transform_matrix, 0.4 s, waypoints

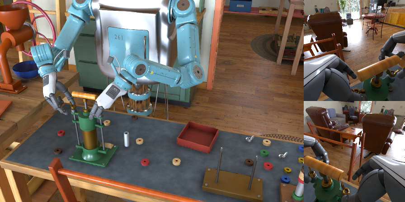R 553 -71 232, -14 55 -82, 99 8 -12, 27, tips 15 18 125, 15 76 126, 6 44 74. L 550 39 228, -14 -55 -82, -99 7 12, 27, tips 16 -18 125, 15 -76 125, 6 -43 75. Base. Camera 1319 493 788, -82 -26 -51, -30 95 0
right matrix: -0.002 0.990 -0.141 0.553 0.831 0.080 0.551 -0.071 0.557 -0.115 -0.823 0.232; gripper: 0.027; thumb: 0.015 0.018 0.125; index: 0.015 0.076 0.126; middle: 0.006 0.044 0.074
left matrix: 0.007 -0.991 -0.137 0.550 -0.832 0.070 -0.551 0.039 0.555 0.117 -0.823 0.228; gripper: 0.027; thumb: 0.016 -0.018 0.125; index: 0.015 -0.076 0.125; middle: 0.006 -0.043 0.075
base: 0.000 0.000 0.000

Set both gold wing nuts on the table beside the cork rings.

right matrix: -0.003 0.990 -0.142 0.559 0.831 0.081 0.551 -0.078 0.557 -0.116 -0.822 0.231; gripper: 0.028; thumb: 0.014 0.017 0.125; middle: 0.006 0.044 0.075
left matrix: 0.007 -0.991 -0.137 0.555 -0.831 0.070 -0.552 0.032 0.556 0.117 -0.823 0.228; thumb: 0.015 -0.018 0.124
